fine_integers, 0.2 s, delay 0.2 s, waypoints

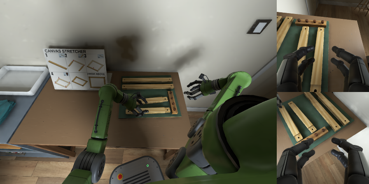R 413 -471 131, 47 40 -78, 64 -77 0, 46, tips 18 -31 147, 18 31 146, -18 31 146, -18 -31 146. L 411 -165 98, -18 -68 -71, -97 24 1, 45, tips 18 31 146, 18 -31 146, -18 -31 146, -18 31 146. Base. Head -19 54. Camera 101 -25 732, 55 -19 -81, -32 -95 0
41325,-47107,13092,-26035,-9478,-9030,4562,1844,-3099,14676,1842,3063,14639,-1842,3062,14639,-1842,-3063,14639,41082,-16451,9843,15108,-19293,6134,4525,1842,3068,14648,1842,-3056,14648,-1842,-3056,14648,-1842,3058,14647,0,0,0,-3244,9459

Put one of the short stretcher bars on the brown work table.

41256,-47110,13055,-26040,-9378,-9137,4532,1844,-3141,14676,1842,3015,14669,-1842,3015,14669,-1842,-3015,14668,41247,-19854,9713,14799,-19551,6116,4532,1842,3173,14698,1842,-3053,14694,-1842,-3053,14694,-1842,3054,14694,-42,20,-1,-3244,9459
